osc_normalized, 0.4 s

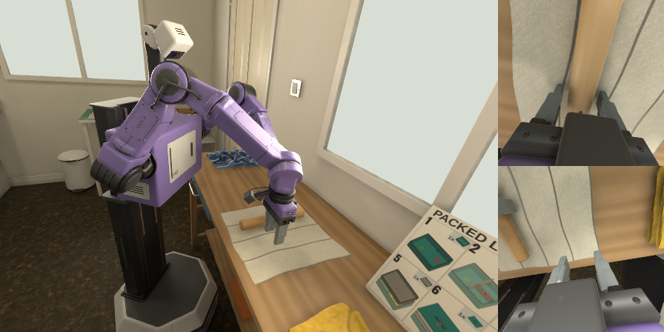R 514 -180 911, 0 0 -100, 61 -79 0, 44. L 493 29 800, 0 0 -100, 61 -79 0, 59. Base. Camera 530 -695 1357, -19 88 -43, 97 25 9

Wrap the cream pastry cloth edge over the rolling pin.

[-0.187, 0.256, -0.042, 0.000, 0.000, 0.000, 0.06, 0.003, 0.083, 0.235, -0.007, -0.009, 0.002, -0.18, 0.000, 0.000, 0.000]
